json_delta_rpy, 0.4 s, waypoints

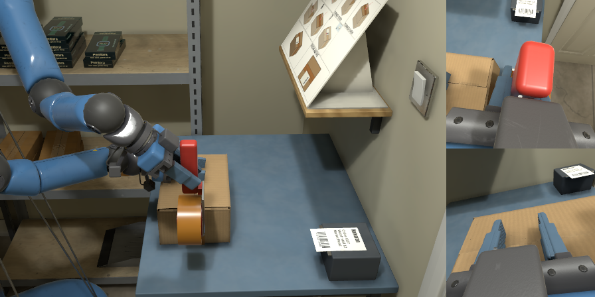R 571 39 130, 99 0 -14, 0 -100 0, 50. L 565 -193 270, 71 8 -70, 1 -99 -11, 26. Base. Camera 617 -994 834, 1 85 -53, 100 -1 1

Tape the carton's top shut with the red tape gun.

{"right": {"position": {"x": -0.6, "y": -3.1, "z": -8.0}, "rotation": {"roll": -0.2, "pitch": 1.1, "yaw": 0.5}}, "left": {"position": {"x": 1.5, "y": 10.9, "z": -1.1}, "rotation": {"roll": 0.2, "pitch": 0.0, "yaw": 0.4}, "grip": 0.00}, "base": {"forward": 0.2, "left": 0.0, "turn_left": 0.0}}
